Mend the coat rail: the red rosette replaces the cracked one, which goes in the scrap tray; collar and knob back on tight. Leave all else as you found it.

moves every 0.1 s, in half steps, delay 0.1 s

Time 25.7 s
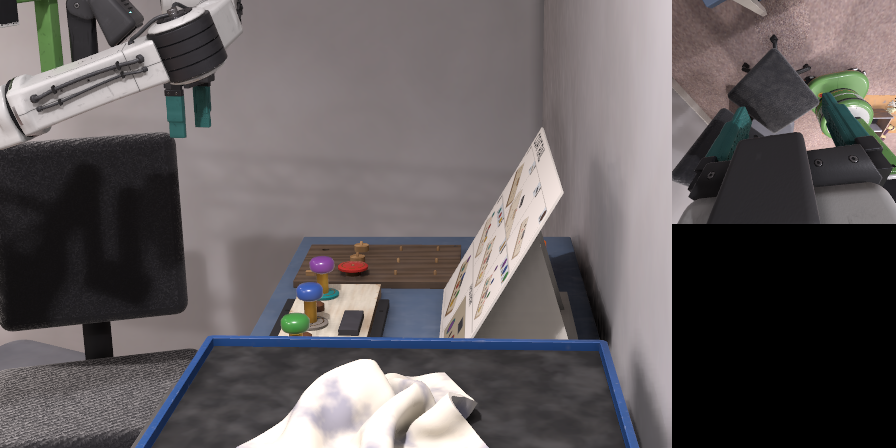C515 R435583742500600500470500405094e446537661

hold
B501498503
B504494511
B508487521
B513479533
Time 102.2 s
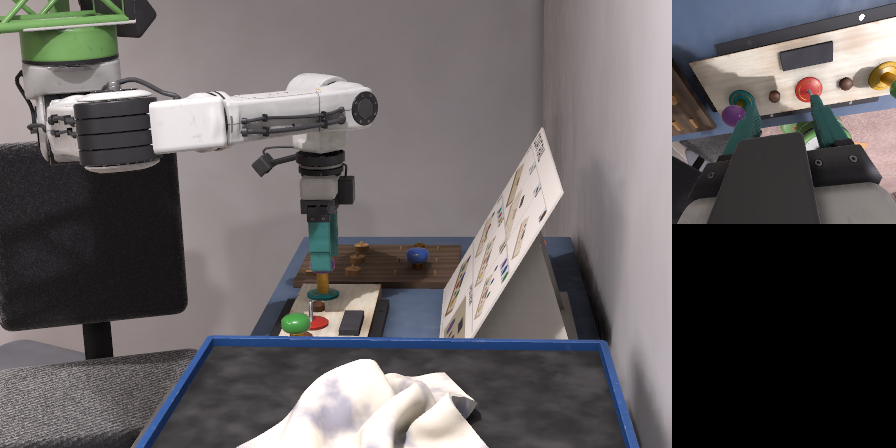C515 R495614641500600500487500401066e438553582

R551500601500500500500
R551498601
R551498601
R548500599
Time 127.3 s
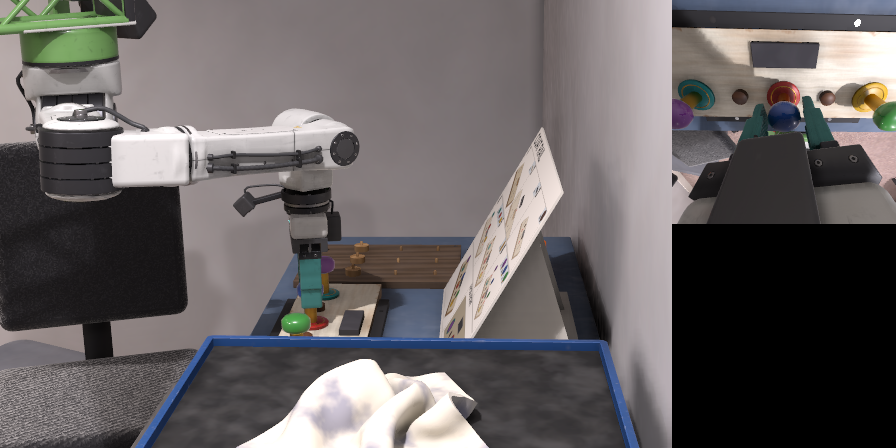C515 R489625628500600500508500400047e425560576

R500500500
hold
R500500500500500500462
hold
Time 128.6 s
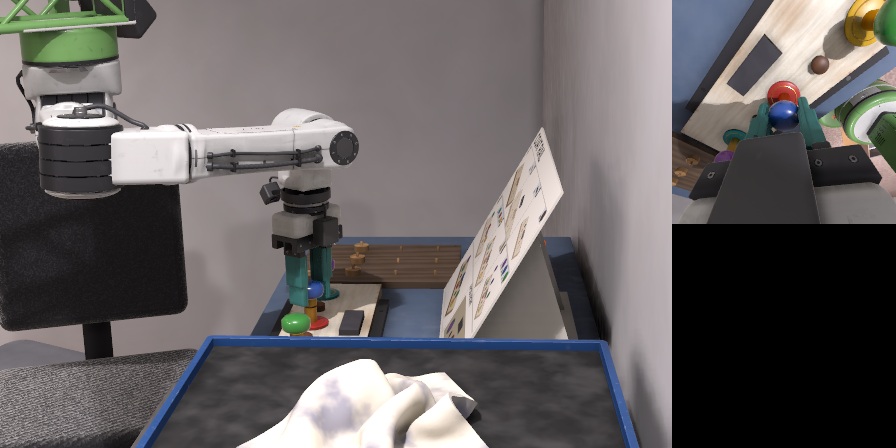C515 R489625628500600500427500432036e425559577

R500500498500612500500
R500500498500612500500
R500500498500612500500e498500499
R500500498500610500500
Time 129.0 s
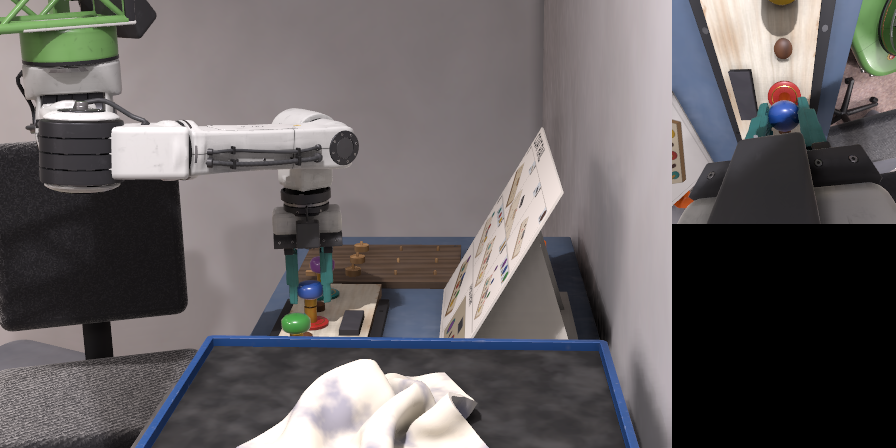C515 R489625629500600500400500506036e425558577

R500500498500610500500
R500500498500612500500
R498500499500612500500
R498500499500612500500
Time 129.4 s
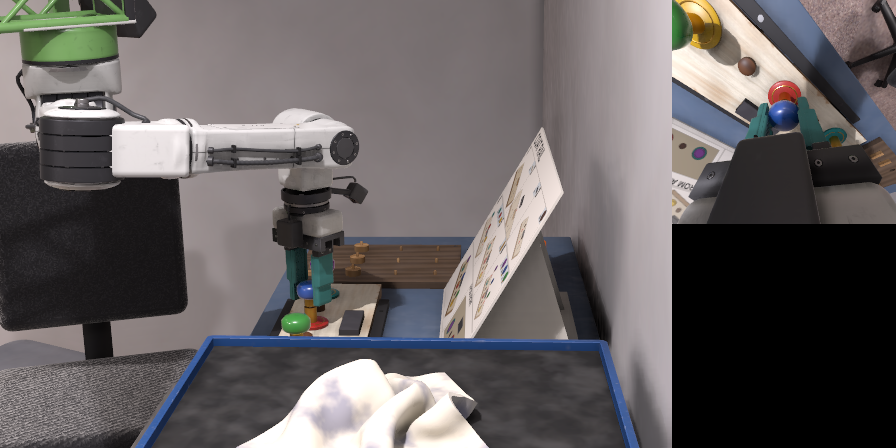C515 R489625628500600500434500575036e425557577

R498498500500612500500
R498498500500612500500
R498498500500612500500
R498498500500610500500e498500499
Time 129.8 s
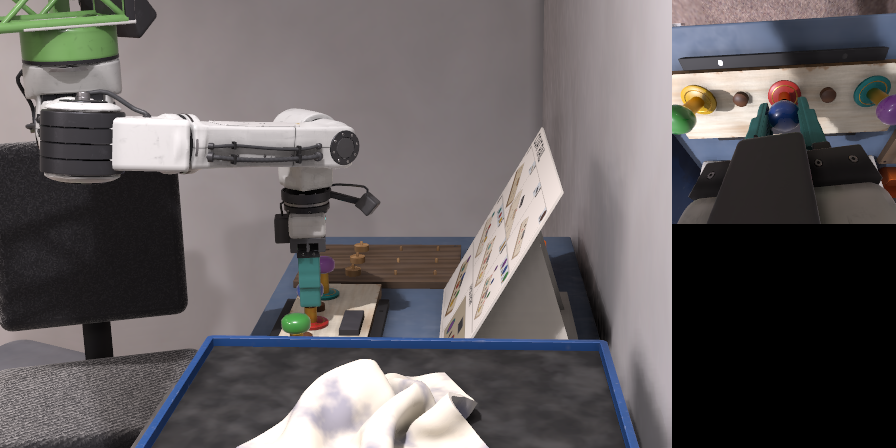C515 R489625628500600500499500600036e425555577

R498498500502610500500
R498498500502612500500
R498498500500612500500
R500498500500612500500
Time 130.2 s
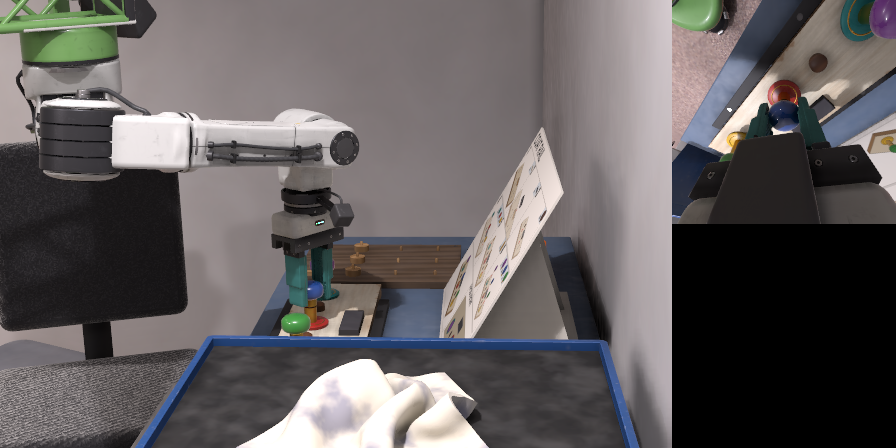C515 R489625628500600500577500563036e425554577

R500498500502612500500
R500498500500612500500
R500498500500604500500
R500498500500566500500
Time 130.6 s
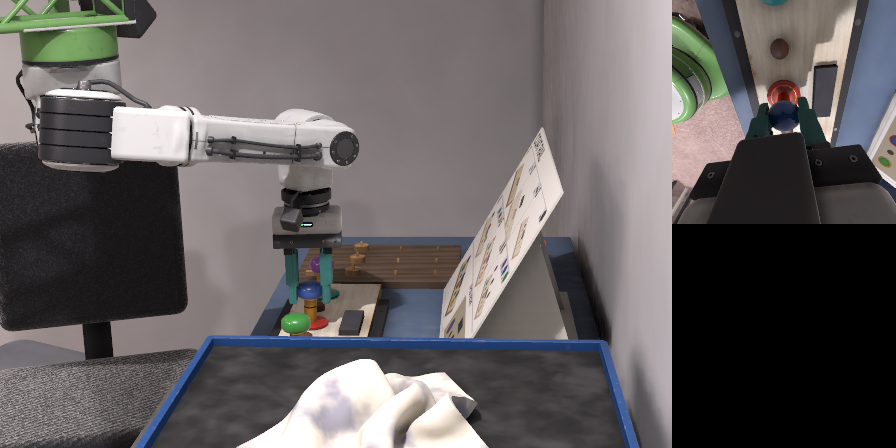C515 R489625628500600500599500488036e425552578

R500498500500526500500
hold
hold
R500498500500500500511
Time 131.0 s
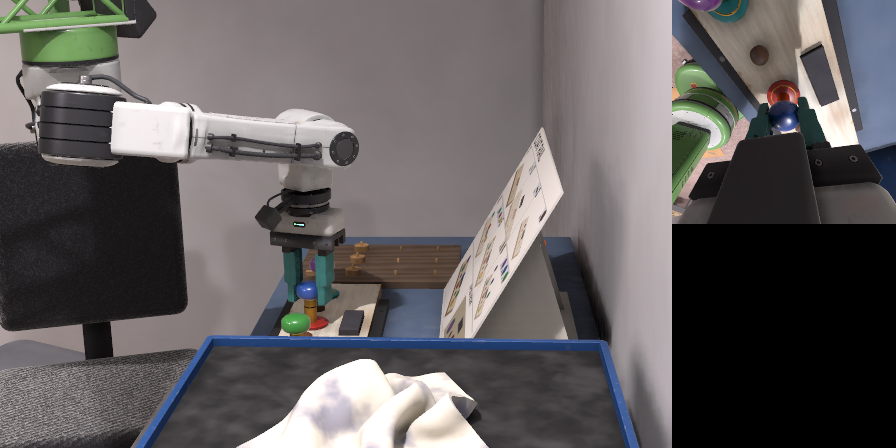C515 R489625628500600500591500459036e425550578

hold
hold
hold
R500500500500492500500
R500500500500454500500
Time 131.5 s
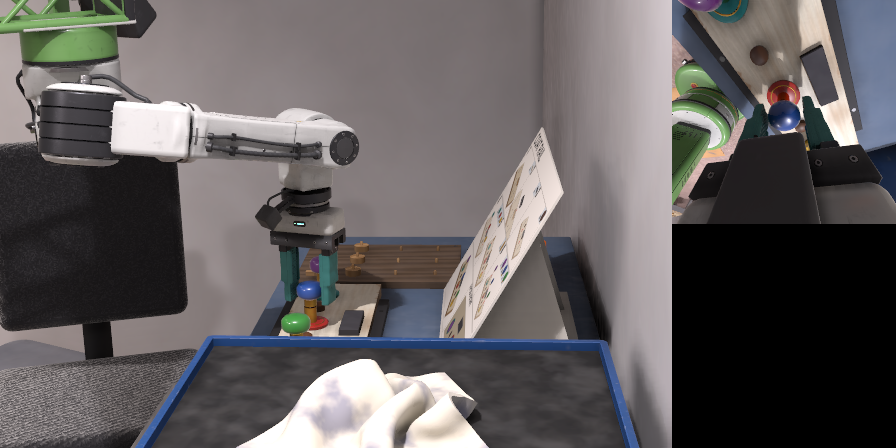C515 R489625628500600500591500459047e425550578

R500500500500414500500
R500500500500394500500
R498500500500390500500
R498500500500390500500
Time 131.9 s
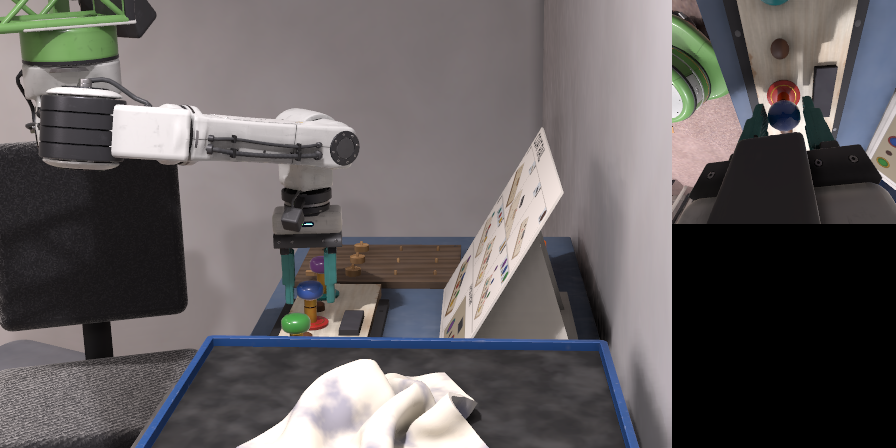C515 R489625628500600500600500509047e425552578

R500498500500388500500e497514497
R500498500500388500500
R500500500500390500500
R500500500500390500500
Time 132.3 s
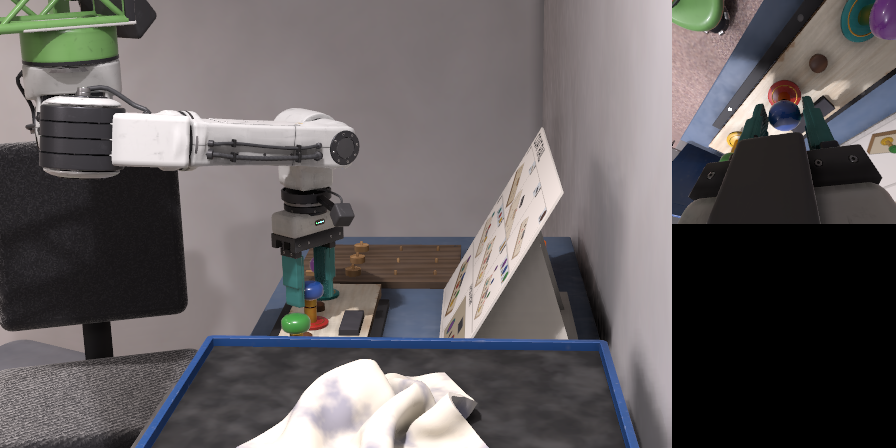C515 R489625628500600500563500578047e425554577

R500500500502388500500
R500500500502388500500
R500500500500390500500
R500498500500390498500
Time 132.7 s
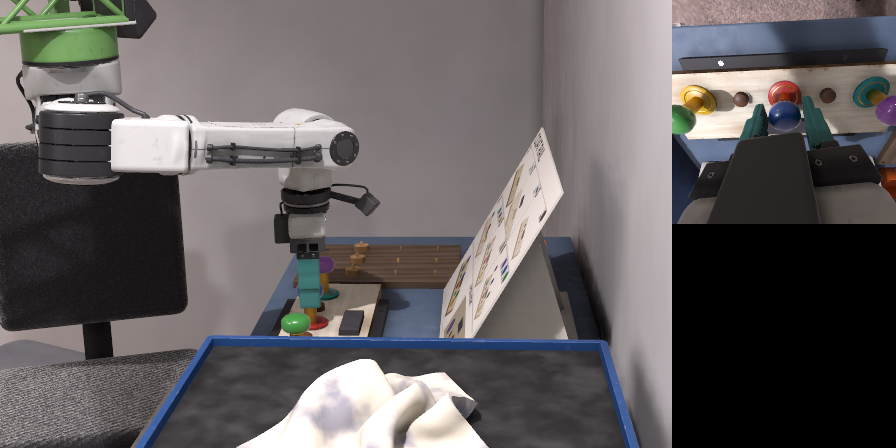C515 R489625628500600501488499599047e425556577

R500498500500388500500
R500500500500388500500
R500500502500388500500
R500500500500390500500
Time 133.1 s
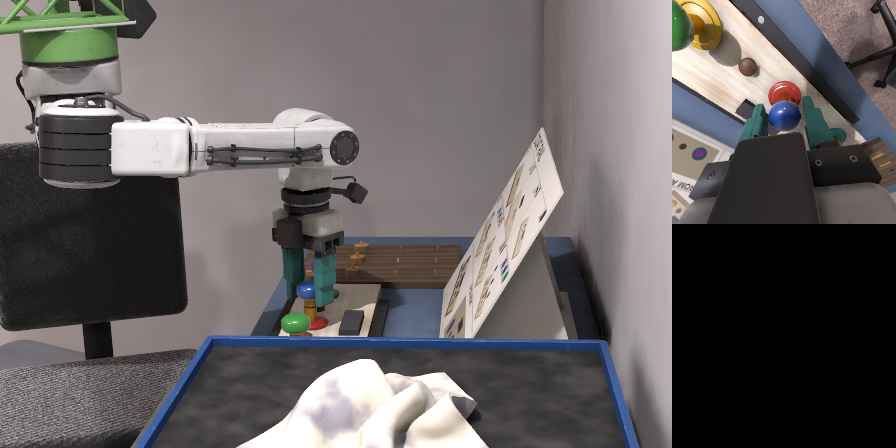C515 R489625628500600500420500560047e425557577

R500500500500390500500e497512497
R500500500500388500500
R498500500500388500500
R500500500500388500500
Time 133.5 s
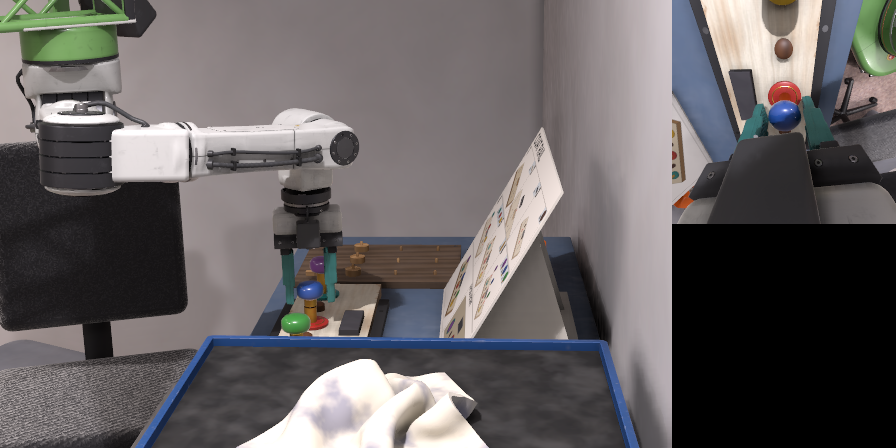C515 R489625628500600500401500485047e425559577

R500498500500390500500
R500498500500390500500
R500500500500388500500
R500500500500388500500e500508500
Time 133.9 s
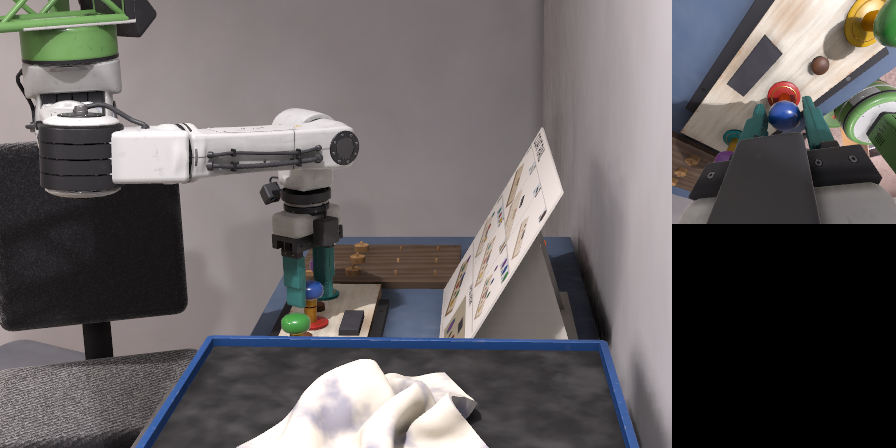C515 R489625628500600500442500419047e425559576

R500500500500396500500
R500498500500434500500
R500498500500474500500
hold
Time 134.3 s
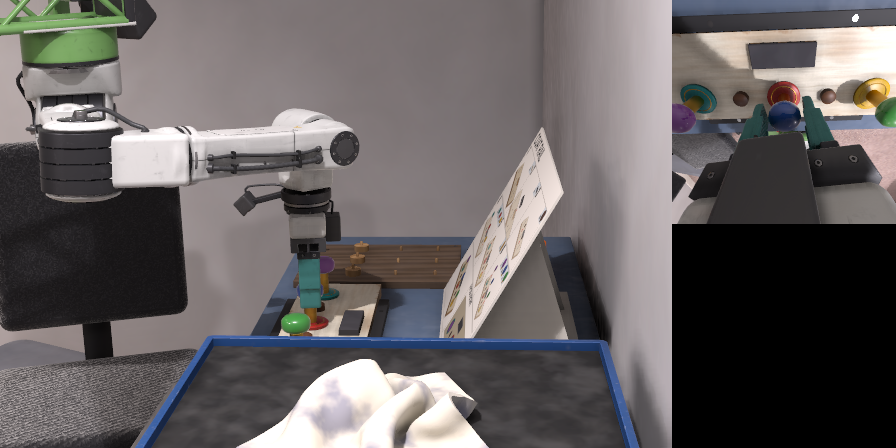C515 R489625628500600500506500400047e425560576

R498500500500500500460
R500500500500500500460
R500500500500500500460
hold
R500500500500502500460
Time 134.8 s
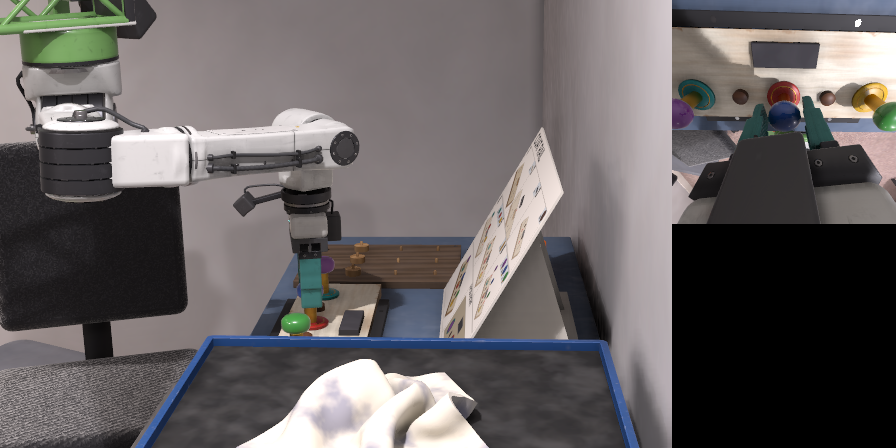C515 R489625628500600500508500400043e425560576

R500500500500502500490
R500500500500508500490
R500498500500544500490
R500498500500584500500
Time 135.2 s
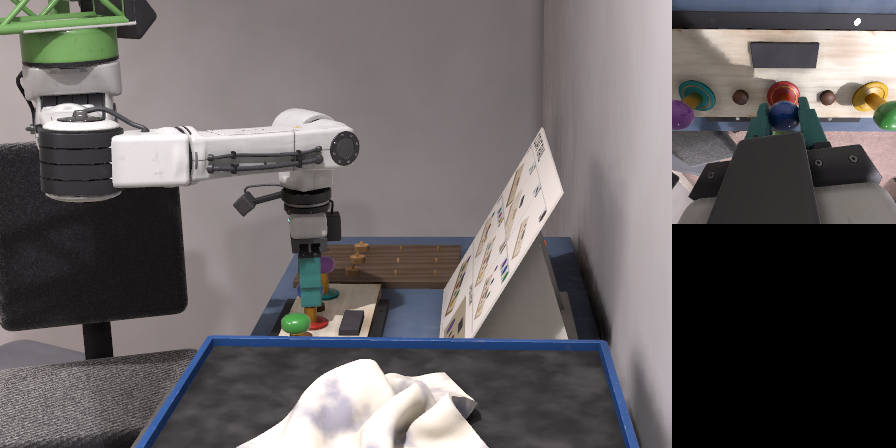C515 R489625628500600500506500400036e425560576

R500498500500606500500
R500498500500610500500e500500500
R500498500500612500500
R500498500500612500500
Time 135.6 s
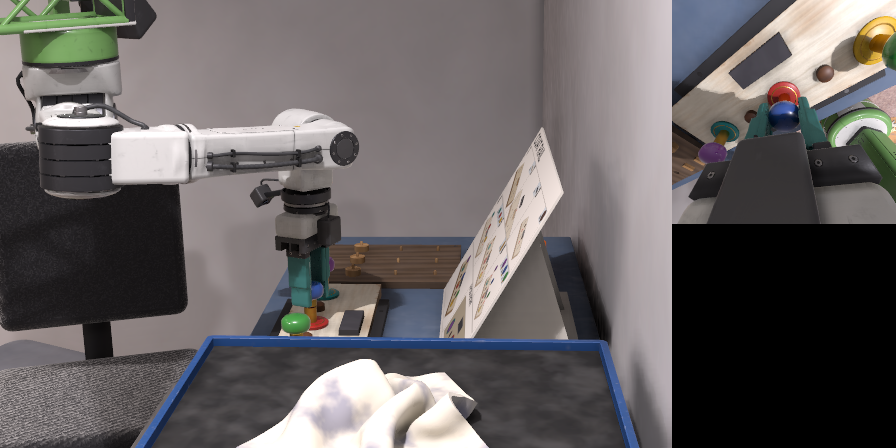C515 R489625628500600500450500413036e425560576

R500498500500612500500
R500498500500612500500
R500498500500612500500
R500498500500610500500
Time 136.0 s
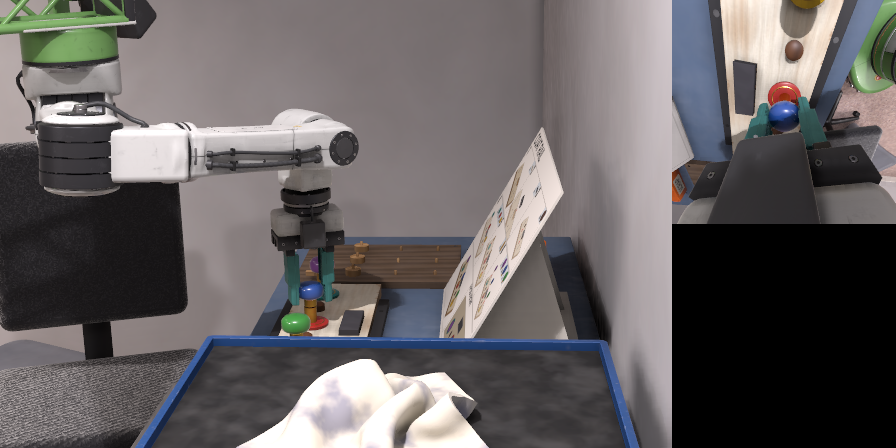C515 R489625628500600500401500486036e425559577

R500498500500610500500
R500498500500612500500e502500501
R500498500500612500500
R500498500500612500500
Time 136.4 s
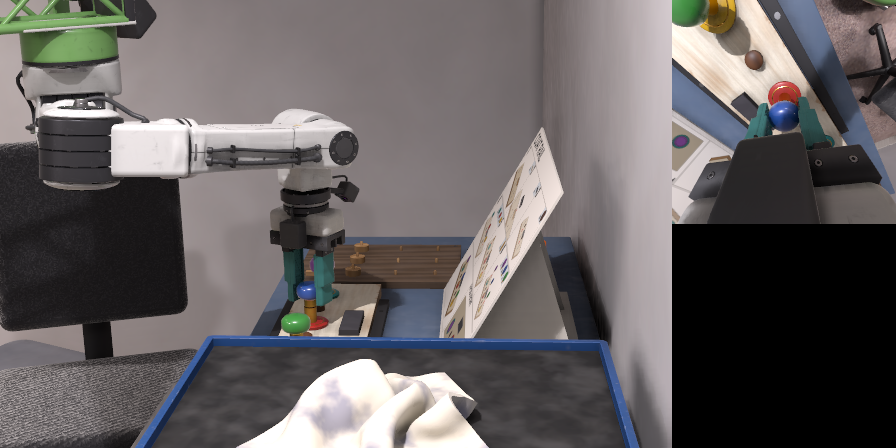C515 R489625628500600500421500561036e425557577

R500498500500612500500
R500498500500612500500
R500498500502610500500
R500498500502610500500
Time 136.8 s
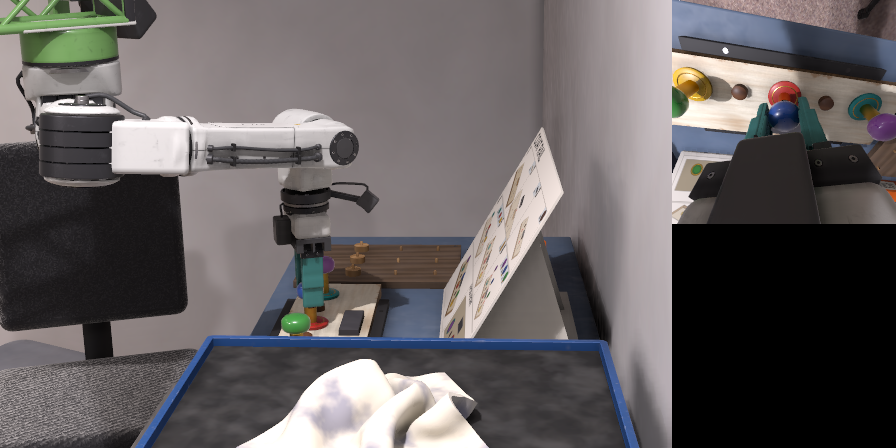C515 R489625628500600500489500599036e425556577

R500498500500612500500
R500498500502612500500
R500498500502612500500e498496500
R500498500500612500500
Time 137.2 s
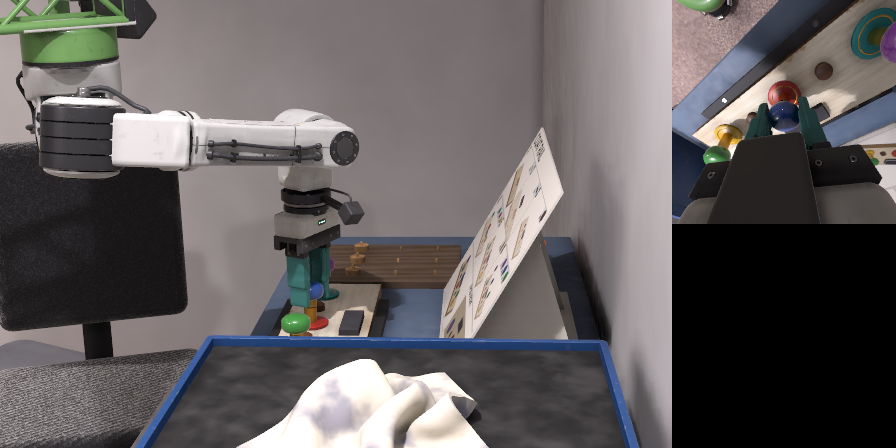C515 R489625628500600500563500577036e425554577

R500498500500612500500
R500498500500610500500
R500498500500610500500e498496499
R500498500500604500500
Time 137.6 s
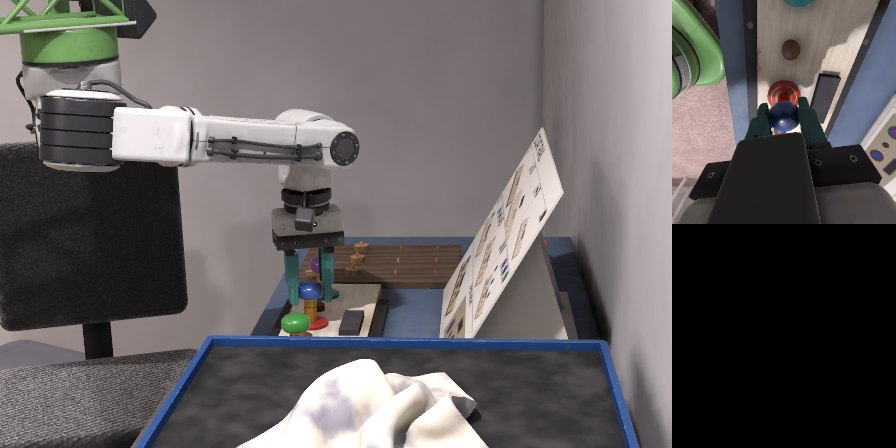C515 R489625628500600500600500508036e425552578

R500498500500568500500
hold
hold
hold
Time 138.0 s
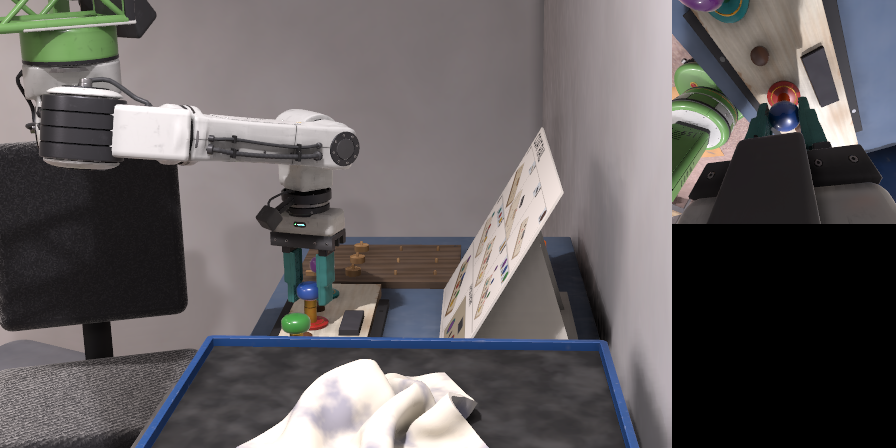C515 R489625628500600500592500460036e425551578

R500498498500500498510
hold
hold
R500498500500500500500
hold
